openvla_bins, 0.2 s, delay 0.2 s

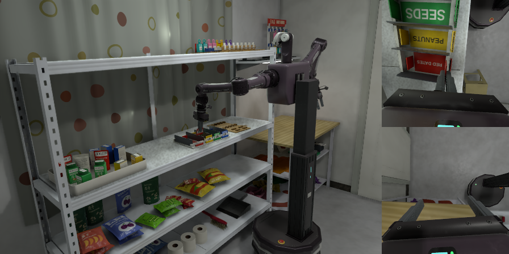R 1114 -175 2440, 30 95 9, -61 27 -74, 110. L 62 15 1939, -5 93 35, 64 30 -71, 3. Base. Camera 633, -5 -97 -26

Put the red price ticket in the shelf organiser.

127 128 129 128 128 128 255 127 138 131 121 131 120 0 128 128 128
